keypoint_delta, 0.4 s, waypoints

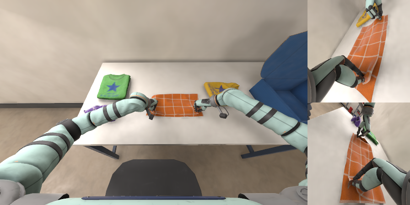R 258 539 320, 0 100 0, -88 0 47, 0, tips 11 30 104, 15 39 104, 5 38 53. L -4 541 329, 0 100 0, -59 0 -81, 0, tips 11 -33 103, 14 -43 104, 5 -38 53. Base. Head 0 48. Camera 565, 0 82 58, 100 0 0

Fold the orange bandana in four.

R501501497500500500500500500t504519492i504482490m500500500 L500501496500500499500500499t507468481i507529480m500500500 B500500500
